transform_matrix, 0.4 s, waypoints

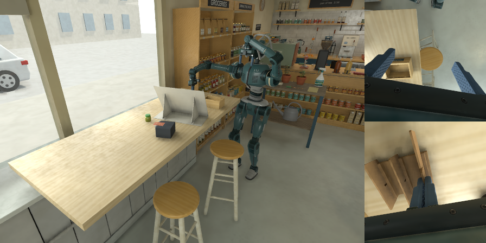R 524 -402 1076, 1 1 -100, 96 29 1, 2. L 285 44 1393, 0 0 -100, 0 100 0, 110. Base. Camera 1977 1142 1739, -58 -69 -43, -76 65 -1
right matrix: -0.293 0.956 0.006 0.524 0.956 0.293 0.009 -0.402 0.007 0.009 -1.000 1.076; gripper: 0.002
left matrix: -1.000 0.000 0.000 0.285 0.000 1.000 0.000 0.044 0.000 0.000 -1.000 1.393; gripper: 0.110
base: 0.000 0.000 0.000

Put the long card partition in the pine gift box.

right matrix: -0.293 0.956 0.006 0.530 0.956 0.293 0.009 -0.347 0.007 0.009 -1.000 1.132; gripper: 0.000
left matrix: -1.000 0.000 0.001 0.285 0.000 1.000 0.000 0.045 -0.001 0.000 -1.000 1.393
